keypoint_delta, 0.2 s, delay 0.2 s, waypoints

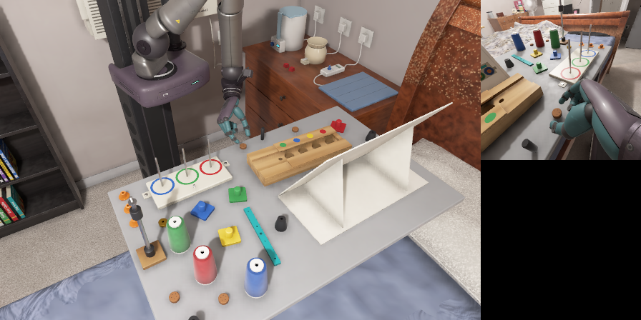R -4 717 885, 49 74 -46, -69 -1 -73, 24, tips 15 20 125, 15 74 125, 6 44 74, -10 40 66, -22 39 59. Base. Camera 754, -1 68 73, 100 1 0

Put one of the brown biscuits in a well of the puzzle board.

R498506495496500498502500504t500503499i500498499m500500500r500500500l501500500 B500500500
